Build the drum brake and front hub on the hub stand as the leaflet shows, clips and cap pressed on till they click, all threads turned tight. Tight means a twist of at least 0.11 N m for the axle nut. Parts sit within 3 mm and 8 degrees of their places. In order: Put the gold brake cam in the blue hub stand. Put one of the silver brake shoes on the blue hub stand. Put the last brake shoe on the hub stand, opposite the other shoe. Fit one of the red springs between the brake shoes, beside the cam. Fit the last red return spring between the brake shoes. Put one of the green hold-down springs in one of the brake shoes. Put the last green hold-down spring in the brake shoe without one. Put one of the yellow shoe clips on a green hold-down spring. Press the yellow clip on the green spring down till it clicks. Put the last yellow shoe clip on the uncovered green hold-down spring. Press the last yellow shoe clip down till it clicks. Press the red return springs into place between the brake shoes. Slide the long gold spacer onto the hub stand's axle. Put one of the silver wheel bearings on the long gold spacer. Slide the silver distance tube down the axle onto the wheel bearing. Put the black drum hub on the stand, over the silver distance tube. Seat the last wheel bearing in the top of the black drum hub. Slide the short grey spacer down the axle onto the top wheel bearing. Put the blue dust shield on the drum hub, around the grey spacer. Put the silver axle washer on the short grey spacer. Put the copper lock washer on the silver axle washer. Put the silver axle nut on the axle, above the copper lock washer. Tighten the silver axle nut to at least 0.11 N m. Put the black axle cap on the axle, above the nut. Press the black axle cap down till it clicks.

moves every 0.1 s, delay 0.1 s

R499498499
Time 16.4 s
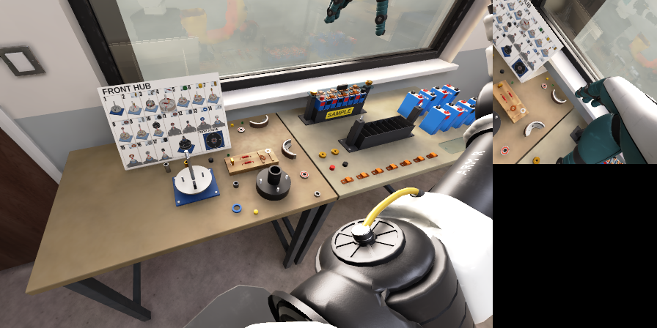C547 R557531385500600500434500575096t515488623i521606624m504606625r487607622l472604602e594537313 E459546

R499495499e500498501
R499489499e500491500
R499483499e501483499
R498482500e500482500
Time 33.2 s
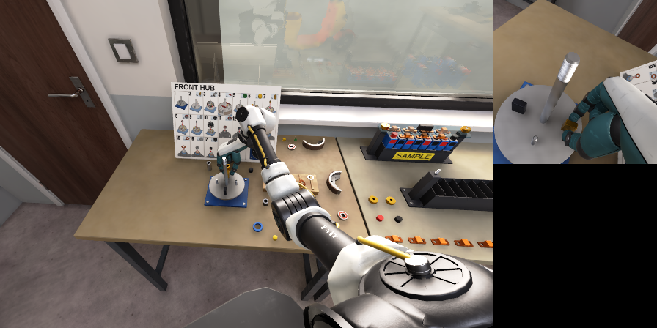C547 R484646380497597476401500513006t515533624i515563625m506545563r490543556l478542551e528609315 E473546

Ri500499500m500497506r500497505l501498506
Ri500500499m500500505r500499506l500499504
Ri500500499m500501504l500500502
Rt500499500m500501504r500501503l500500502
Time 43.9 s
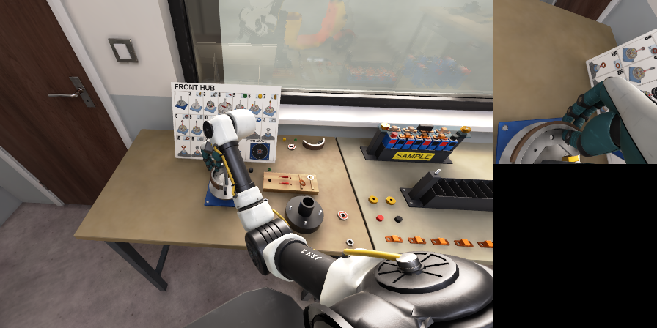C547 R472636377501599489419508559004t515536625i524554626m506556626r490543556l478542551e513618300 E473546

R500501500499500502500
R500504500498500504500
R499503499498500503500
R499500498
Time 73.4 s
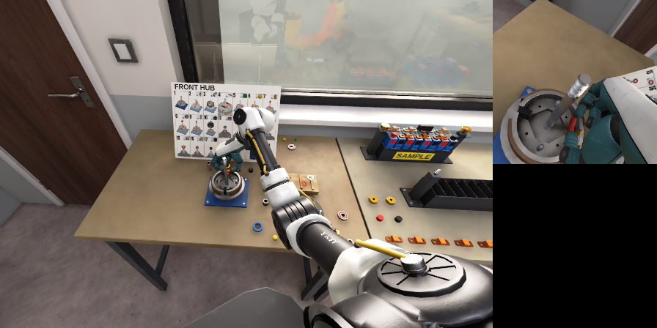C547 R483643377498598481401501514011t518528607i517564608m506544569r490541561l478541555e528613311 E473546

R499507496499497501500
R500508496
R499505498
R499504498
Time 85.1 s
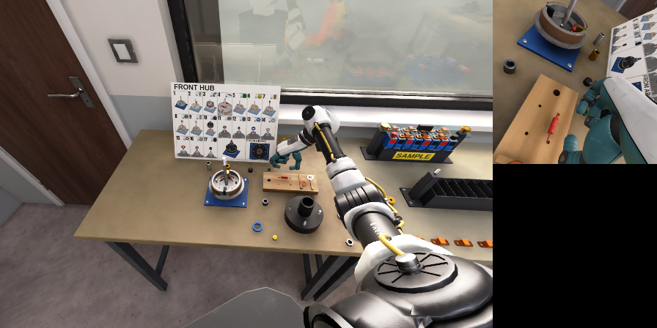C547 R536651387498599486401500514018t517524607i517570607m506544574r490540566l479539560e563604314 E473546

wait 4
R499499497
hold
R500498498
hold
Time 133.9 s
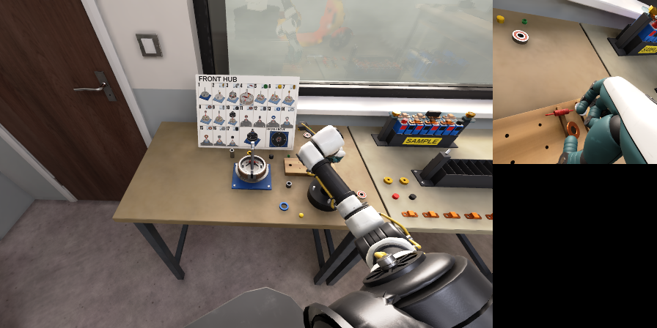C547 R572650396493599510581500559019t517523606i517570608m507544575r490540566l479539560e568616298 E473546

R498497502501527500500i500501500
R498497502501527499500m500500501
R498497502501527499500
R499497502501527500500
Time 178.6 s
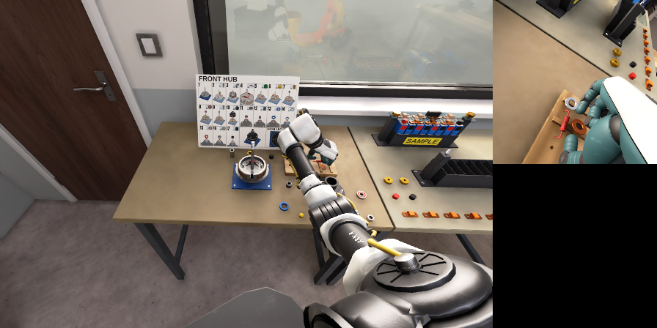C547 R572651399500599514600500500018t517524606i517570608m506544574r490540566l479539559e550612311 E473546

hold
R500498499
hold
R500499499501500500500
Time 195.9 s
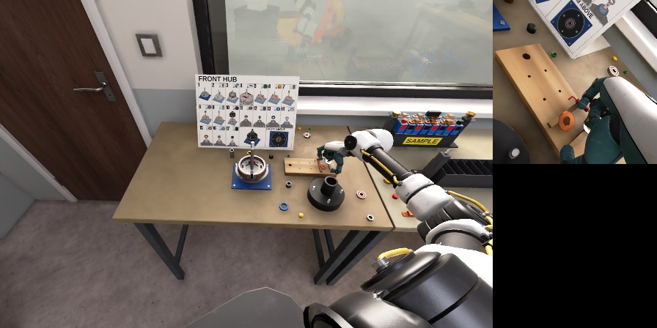C547 R577653394492600497457500590035t515512611i515581612m506544574r490540566l478539559e596593295 E473546

R499494500499514501500t500507499i501493499m500500498r500500499l500500499
R499495501499521501500t500503498i501492498m500499500r500500501l501500500
R498496502500525501500t501505498i501496498m500500501
R497497502500527501500t501505497i501495496m500500499r500500499l500500499
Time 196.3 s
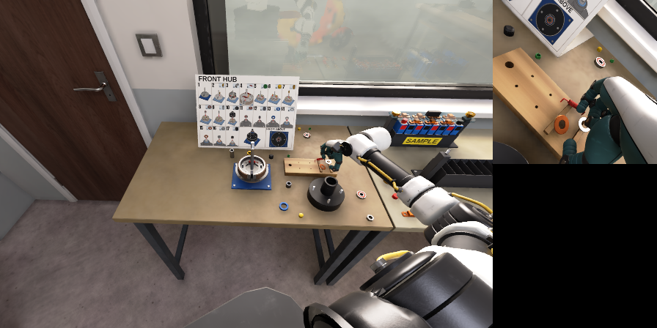C547 R577651395490600498484500599022t516520607i517572609m506543574r490540566l479539559e598593293 E473546

R497497502500528501500t501502499i500498499m500500501r499500500l500500501
R497496503500528501500t500501499
R498497503500528500500m500500501r500500501l500500501
R498497502500528500500t500504499i501494498m500500498r500500499l500500498
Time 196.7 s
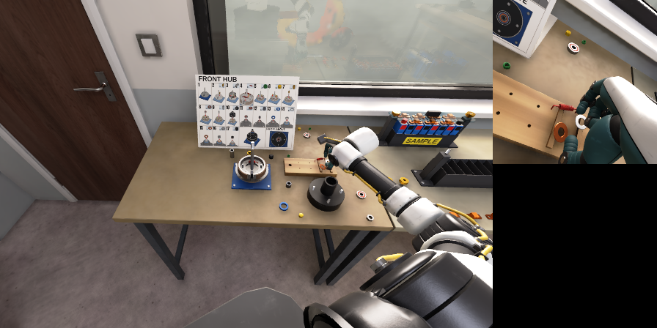C547 R577651397489599502519501598018t517523606i517570608m506543575r490540566l479539560e595599292 E473546

R497497502501528501500t500501500i500501500m500500499r501500500l500500499
R497497502501528501500i500502500
R498498502500528500500m500500501
R498498502500527500500l500500501
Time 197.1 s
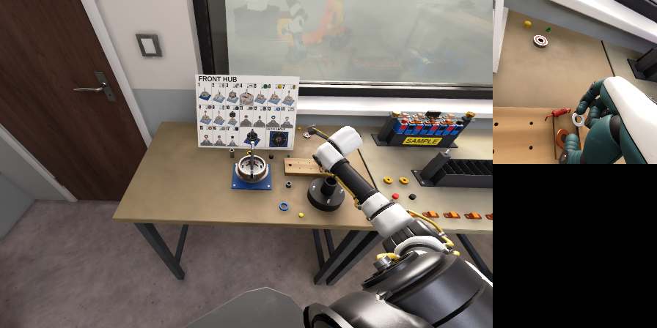C547 R576650398490599508561500579017t516524606i517570607m506543574r491540566l478539559e582610295 E473546

R497498503500528500500r499500500
R497498502501528500500
R497497502501527500500
R498498502500523500500
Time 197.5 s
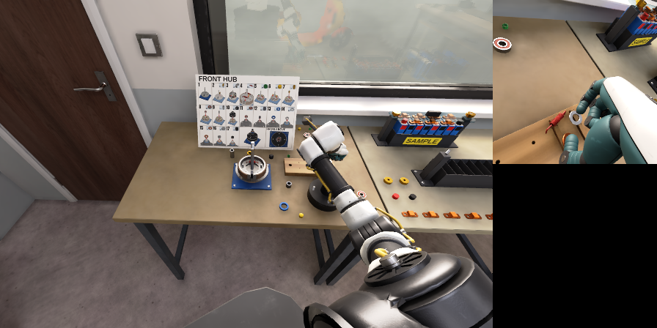C547 R576650399493599513587500549017t516524606i517570607m506543574r490540566l478539560e568614301 E473546

R498498501500518500500
R498498500500510500500
R499498499500504500500
hold
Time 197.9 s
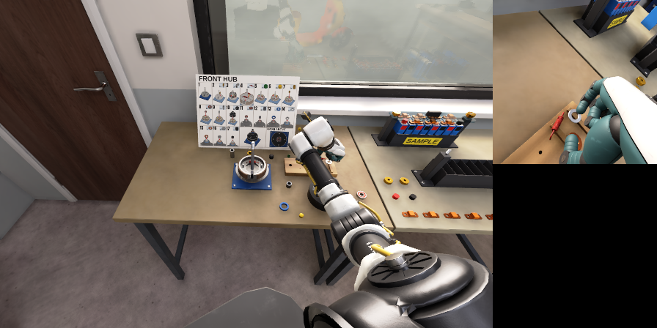C547 R575649400495599513594501533017t516524606i517570607m506543574r490540566l478539560e562614305 E473546

hold
hold
hold
R500498499500491499500t500496500i499503500
R501499499500482499500
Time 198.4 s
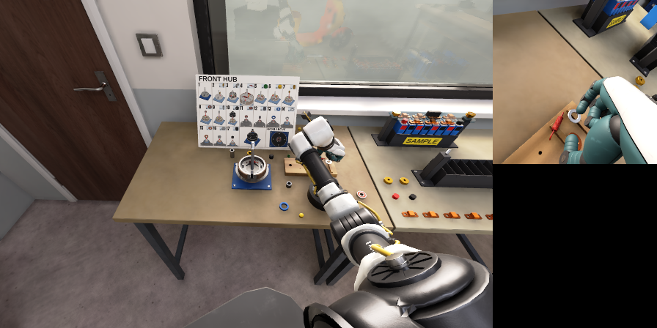C547 R575649400495599513594501534018t516524606i517570607m506543574r490540566l478539560e561614305 E473546

R503499499499476500500
R503499499499472500500i500501500
R502498499499471499500
R502499499500471499500
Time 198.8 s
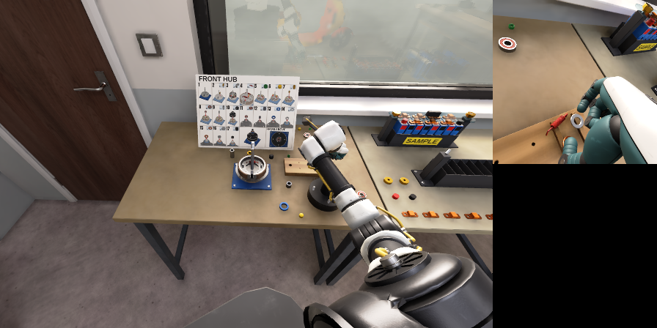C547 R576650400492599509576500566023t516520606i516573607m506543574r490540566l478539560e571613300 E473546

R501499499500471499500
R502500499500471500500
R502500499499471500500
R502500499500471499500
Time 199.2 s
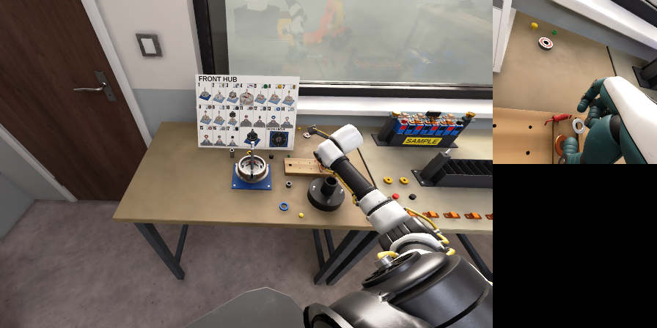C547 R577651400490599504537500593023t516520606i517573607m506543574r490540566l478539560e586606295 E473546

R501500500500470499500
R501500500500471499500
R501499500500476499500
R501498499501481499500
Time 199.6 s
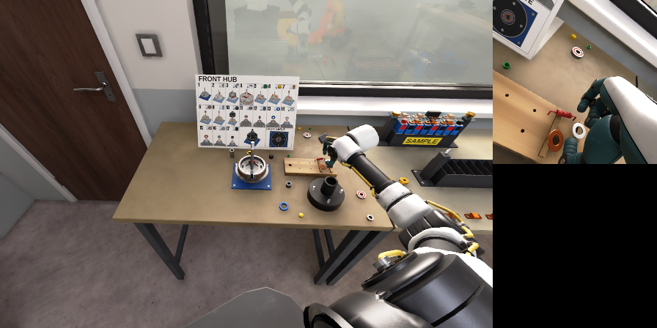C547 R578652400491600499497500600023t516520606i517573607m506543574r490540566l478539560e591599295 E473546

R500498499501488500500
R500498499
hold
hold
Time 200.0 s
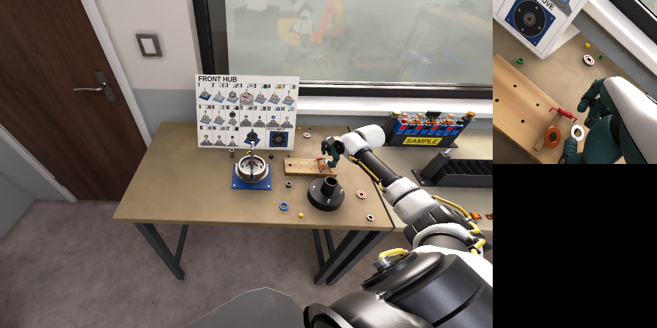C547 R578651400491600499487499599023t516520606i517573607m506543574r490540566l478539560e592598296 E473546

R495502499
R491505500
R489506500
R492505500
R495504500
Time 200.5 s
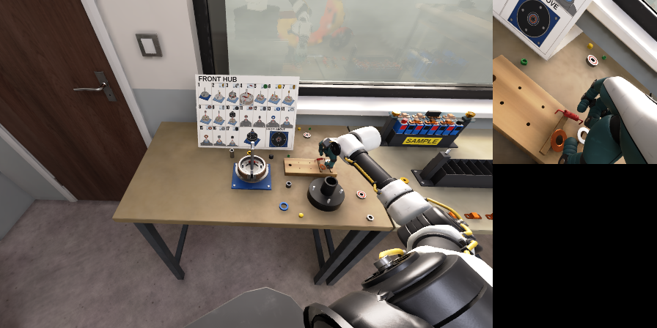C547 R575654400491600499487500599023t516520606i517573607m506543574r490540566l478539560e590600296 E473546

R498503500
R499501498
R500500497
R500498496
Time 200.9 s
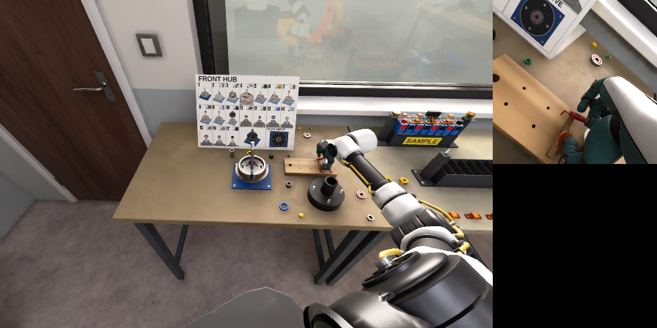C547 R574656401491600499487500599023t516520606i517573607m506543574r490540566l478539560e588602296 E473546

hold
R500498497
R500498497
R500498496
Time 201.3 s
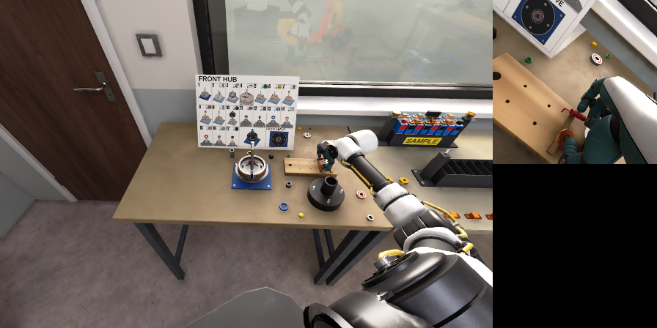C547 R575656400491600499487499599023t516520606i517574607m506543574r490540566l478539560e589602296 E473546

hold
hold
hold
hold
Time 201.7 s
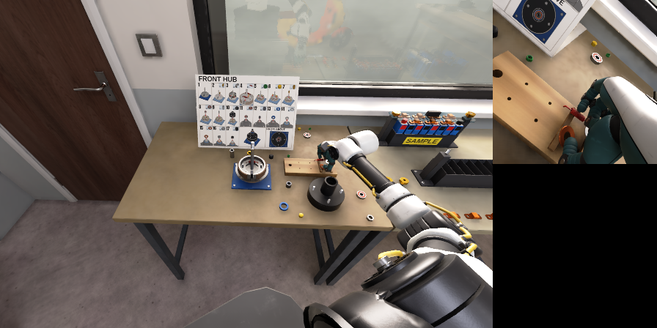C547 R575656399491600499487500599023t516520606i517574607m506543574r490540566l478539560e590601295 E473546

hold
R499496500
R499494501
R499491501
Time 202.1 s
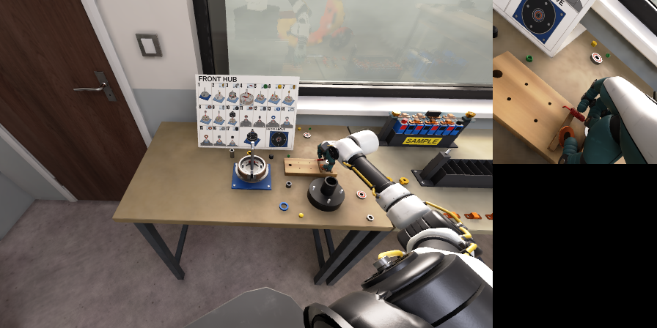C547 R575655399491600499487500599023t516520606i517574607m506543574r490540566l478539560e590601295 E473546

R499489500
R499492499
hold
hold
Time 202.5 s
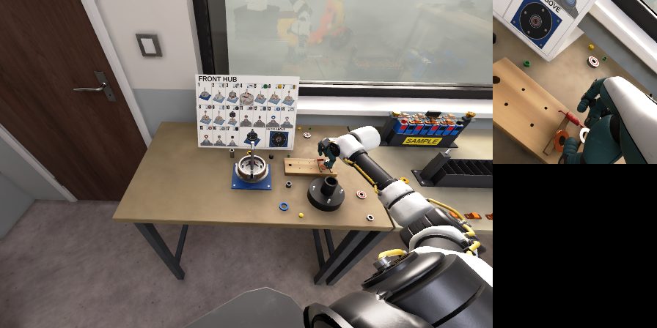C547 R575652400491600499487499599023t516520606i517574607m506543574r490540566l478539560e591600295 E473546

R499498499
R499498499500501500500t500502500i500499500
R499497499500508500500t500504500i500496499m500500499r500500499l501500499
R499497499500516500500t500503500i500497500m500501500r501500500l501500500
R499497499500523500500t501505499i501495499m500500499r500500499l501500499
R498497498500526500500t500501500i500499500m500500501r500500501l500500501
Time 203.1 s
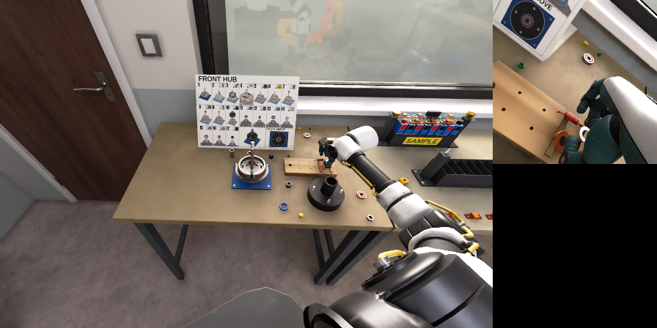C547 R575652400491600501502500600018t516524606i517570607m506544574r490540566l479539559e589602294 E473546

R498496499500528500500t500503499i500496499m500500499r500500499l500500499
R499496499500528500500t500498501i500501501m500500501r500500501l500500501
R499496499500528500500
R499497499500528500500
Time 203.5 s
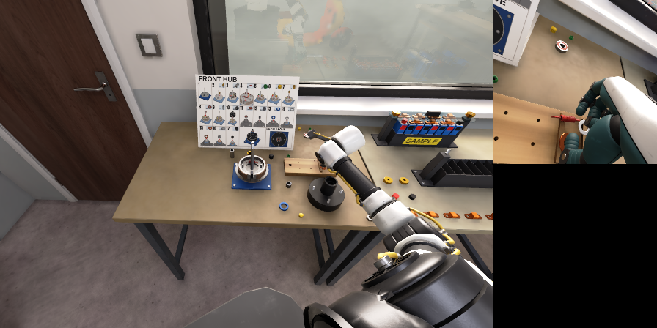C547 R575651400491600504542500591016t517525606i517568607m506544574r490540566l479539559e582609295 E473546

R498497500500528500500
R498497500500528499500
R498497499500528499500r500500499
R498497499500528500500
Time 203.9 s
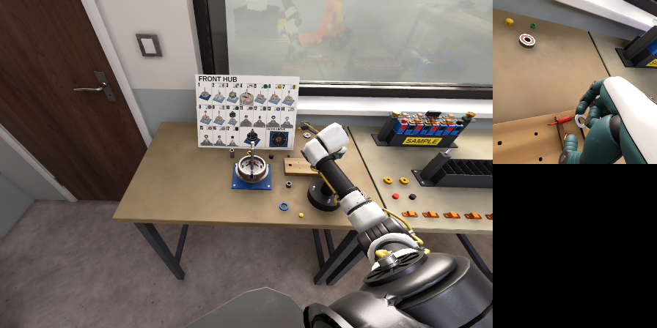C547 R575650400493599507571500571018t517524607i517569608m506544574r490540567l479539560e573613298 E473546

R499497499499528500500
R499497499499528500500
R498497499500527500500
R498498499500526499500
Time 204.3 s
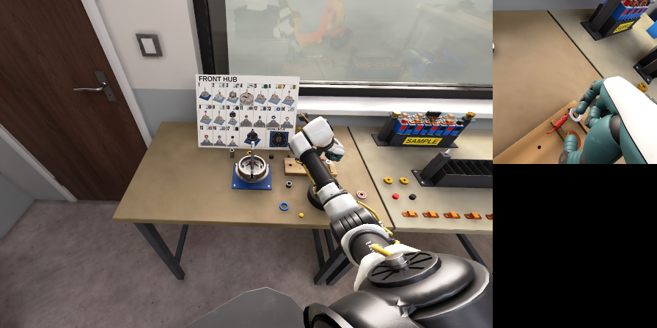C547 R574650400496599509595500531018t517524607i517569608m506544574r490540566l479539560e557613308 E473546

R499498498500524499500
R499497498500519500500
R499497499500511500500
R500498499
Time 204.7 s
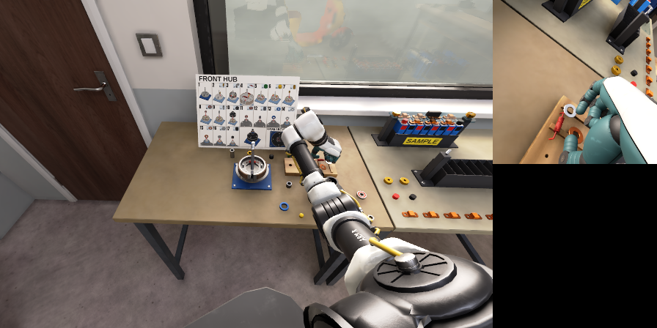C547 R574649400500599510600500501018t517524607i517569608m506544574r490540566l479539560e550610314 E473546

hold
hold
hold
hold
R501503503500499500500
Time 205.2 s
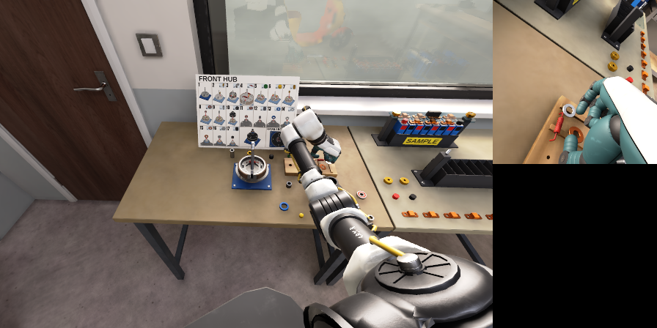C547 R574650400500599510600500499018t517524607i517569608m506544574r490540566l479539560e549609314 E473546

R502508506500497500500
R501510506
R500509503501498500500
R500507501
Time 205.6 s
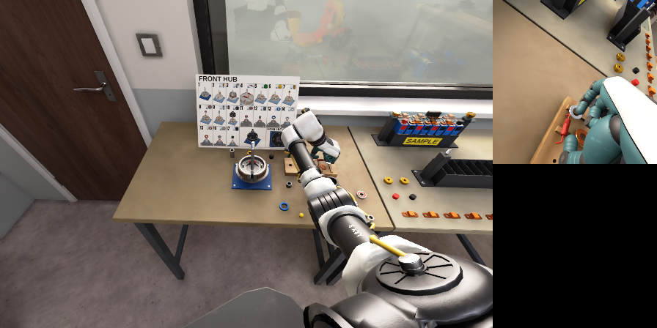C547 R575653402500600510600500502018t517524607i517569608m506544574r490540566l479539560e548608315 E473546

R500506499
hold
R499500498
Rt500505500i500495500
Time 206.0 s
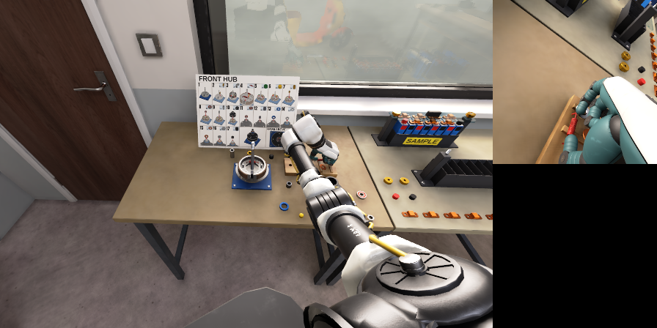C547 R575656403500599511600500503018t517524606i517569608m506544574r490540566l479539560e548608315 E473546

hold
Ri500495500
Rt500498500i500495500
hold
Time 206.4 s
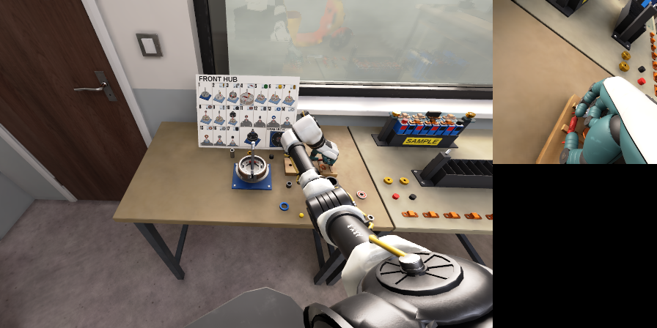C547 R575656403500599511600500503012t517527606i518565608m506544574r490540566l479539560e548608315 E473546

Rt500500499i500499499m500500499l500500499
Rt500504499i500499499m500500497r500500497l500500497
Rl501500497
Ri500497499m500500497r500500497
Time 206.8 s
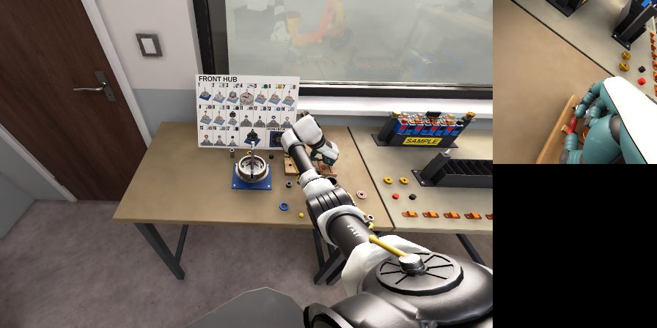C547 R575656403500599511600500503012t517526606i518564607m506544573r490540565l479539559e548608315 E473546

Rm500500497r500500497l501501497
Rm500500497
Rm500500497r500500497l500500498
R500496498t500501499m500500497r500501498l500501498
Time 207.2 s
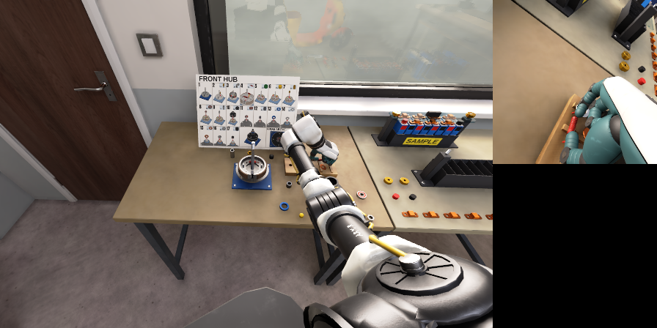C547 R575656403500599511600500503011t517528606i518565608m507544569r490540561l479540555e548608315 E473546

R500493498
R500489499i500497499r500502500l500501500
R500486499m500500501l500500501
Rr499500501
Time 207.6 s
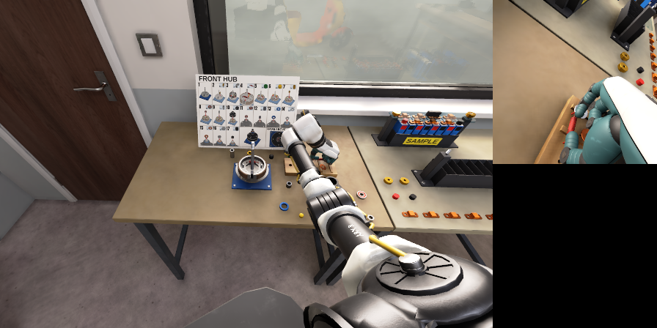C547 R575654403500599510600500503011t517528606i518564608m507544566r490541559l479541554e548608315 E473546

Rt500500499
Rm500500501
Rr500500501
R498496498m500500501l501499501
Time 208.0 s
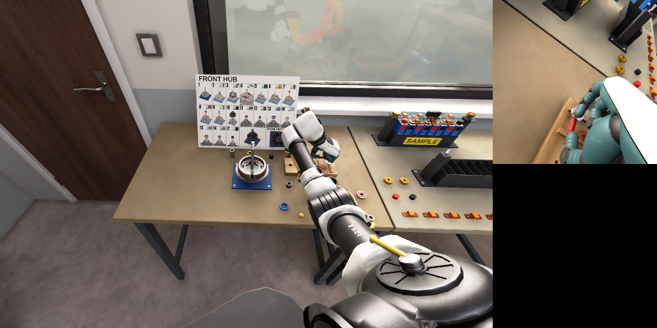C547 R575652403500599510600500503012t517527606i518564608m507544568r490541560l478541555e548608315 E473546

R491491497
R482485495
R473478494500499500500
R466473493
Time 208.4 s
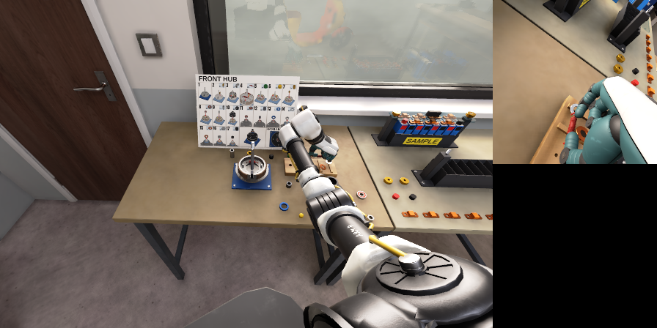C547 R571649402500599511600500503012t517527606i518564608m506544569r490541561l479540555e547609315 E473546

R463473492500498500500
R463476492499498500500
R469483493
R477490495500499500500t500500501
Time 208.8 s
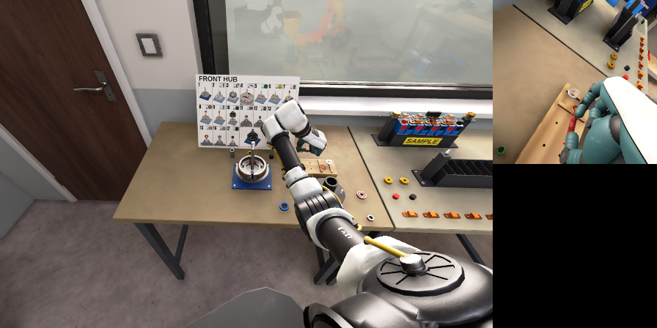C547 R557639399500599510600500505012t517527606i518564608m506544569r490541561l479540555e540610314 E473546

R488495497
R496497498
Rt500502499
hold
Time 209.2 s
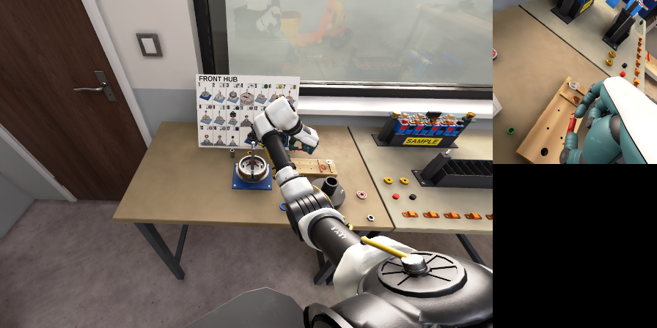C547 R551637398500599510600500506012t517527607i518563607m506544569r490541561l479540555e536610314 E473546

B500500499
B500504490
B501510474
B501516456
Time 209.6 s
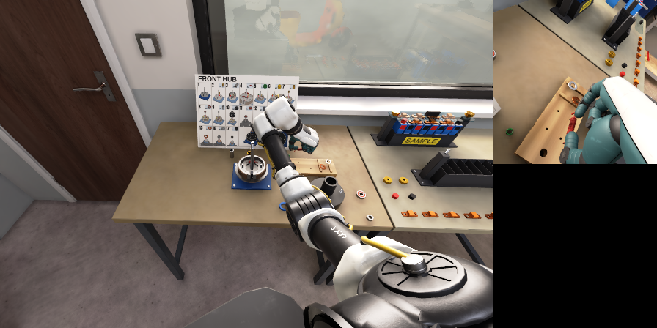C547 R551637398499599510600500506011t517528607i518564608m506544569r490541561l479540555e535610314 E473546

B502521444
B502523438
B502522439
B501519448
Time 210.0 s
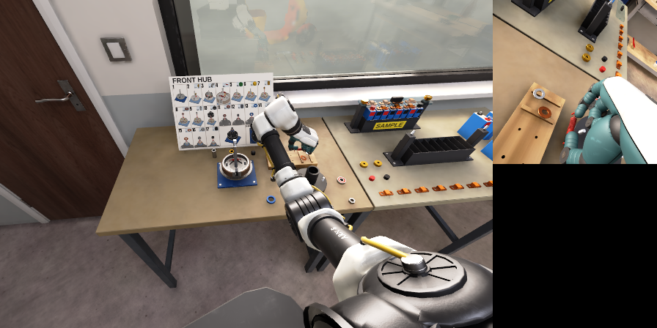C547 R551637398500599510600500506011t517528607i518564608m506544569r490541561l479540555e537610313 E473546

B501514463
B501506482
hold
hold
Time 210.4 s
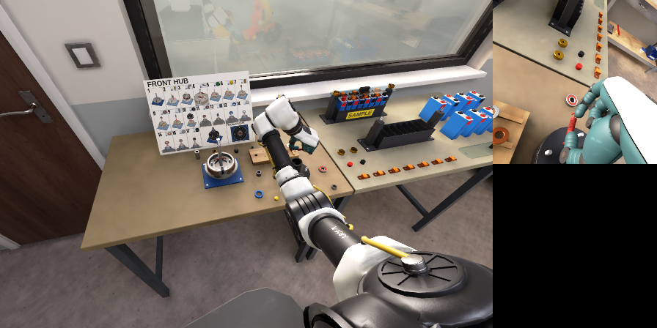C547 R551637399499599510600500506011t517528607i518564608m506544569r490541561l479540555e537610315 E473546

hold
hold
hold
hold
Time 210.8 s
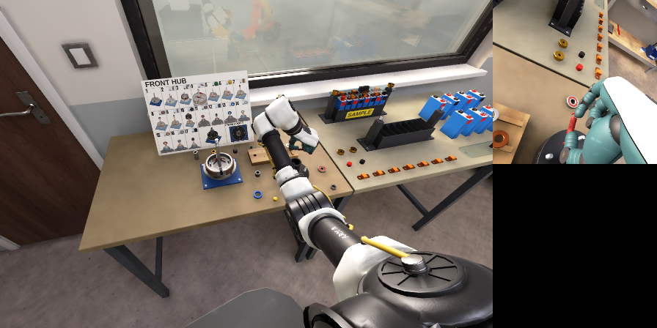C547 R551637398499599510600500506011t517528607i518564608m506544569r490541561l479540555e536610314 E473546

hold
hold
hold
hold
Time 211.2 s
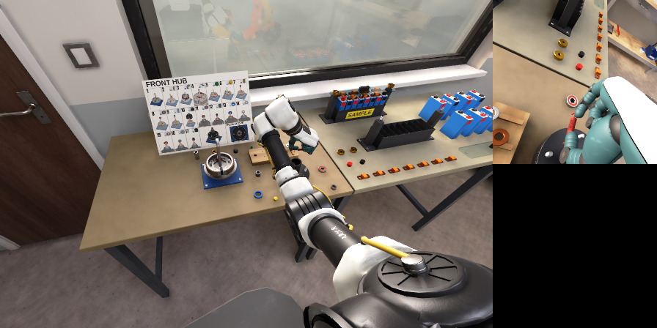C547 R551637398499599510600500506011t517528607i518564608m506544569r490541561l479540555e536610314 E473546

R486498495500498500500
R470498490500496500500
R455499487500496500500
R448499486500496500500
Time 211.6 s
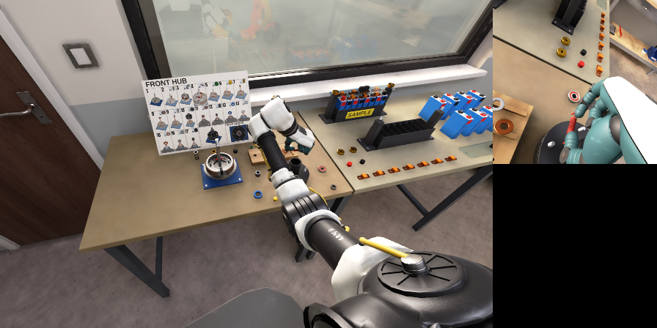C547 R545637397499599510600500509011t517528607i518564608m506544569r490541561l479540555e532612313 E473546

R444500486500496500500
R443501487500497500500
R444502488500498500500
R443502488500498500500
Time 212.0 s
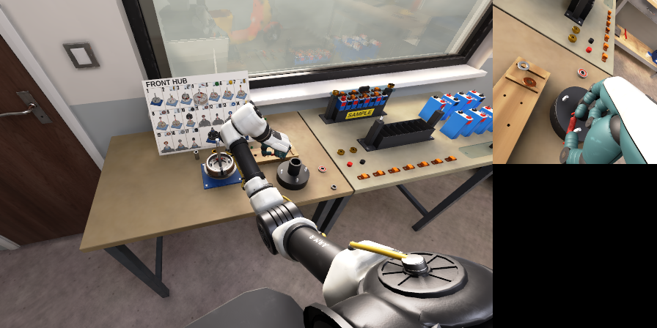C547 R523638392499599510599500514011t517528607i518564608m506544569r490541561l479540555e517613308 E473546

R443502488
R442504489499499500500
R442505490
R446505491500499500500
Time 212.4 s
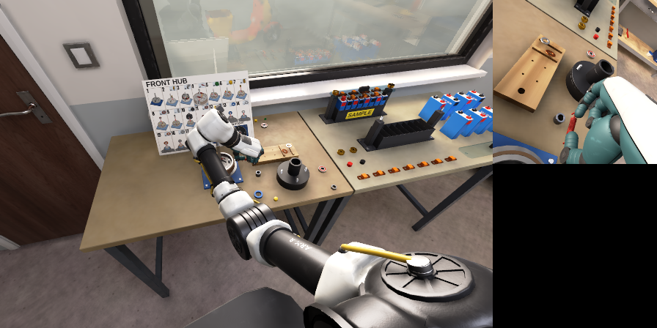C547 R499640387499600509599500516011t517528607i518564608m506544569r490541561l479540555e501608305 E473546

R456505494500498501500
R467505497
R483502498t499501499i500496499
hold
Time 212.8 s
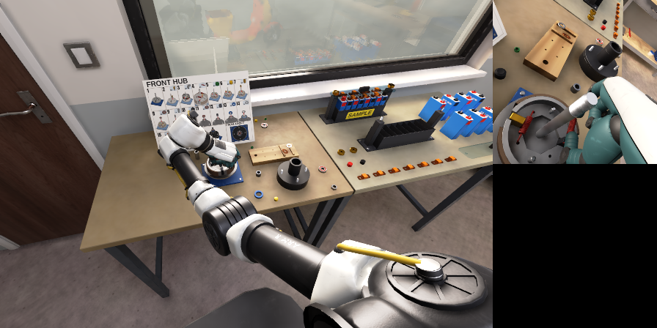C547 R479643385498600509598500518011t517528607i518564608m506544569r490541561l479540555e491600305 E473546

R500499499
hold
hold
R498502499504501500500
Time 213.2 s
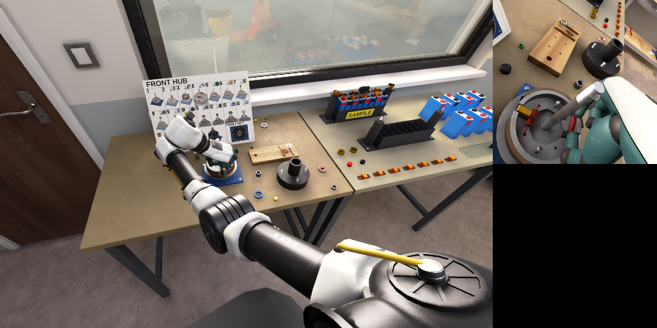C547 R478643385498600509598500518011t517527607i518564608m506544569r490541561l479540555e490600305 E473546

R496506500507503501500
R496508499
R498506499502501500500
R500504499
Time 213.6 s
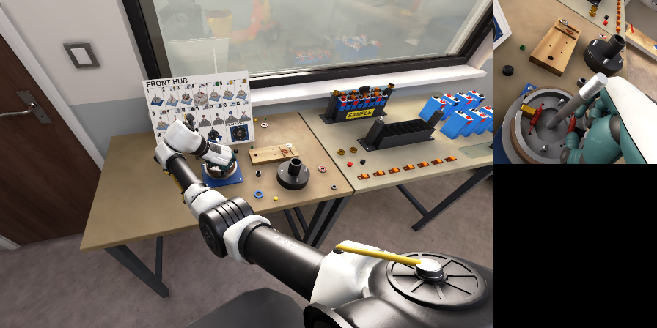C547 R477645386497599515599500515011t517527607i518564608m506544569r490541561l479540555e490601303 E473546

R500502498
hold
hold
hold
